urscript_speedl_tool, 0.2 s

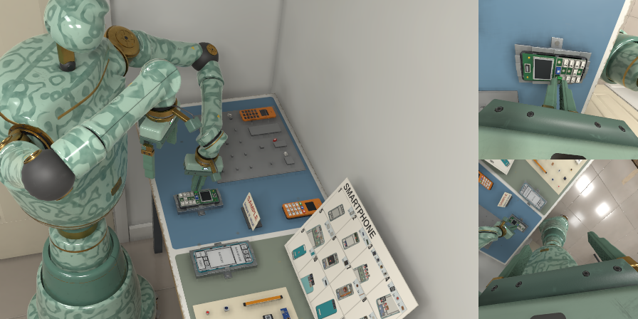R -105 955 998, -1 100 0, -31 0 -95, 110. L -33 1412 1340, -19 98 -1, -97 -19 -17, 7. Base. Camera 1465, 5 69 72, 100 -7 0

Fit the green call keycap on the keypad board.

speedl(in_tool([0.000, 0.000, 0.000, 0.00, 0.00, 0.00]), a=5) # right
rq_move(0) # right
speedl(in_tool([-0.014, -0.008, 0.030, 0.00, 0.00, 0.00]), a=5) # left
rq_move(238) # left
set_base([0.000, 0.000, 0.00])
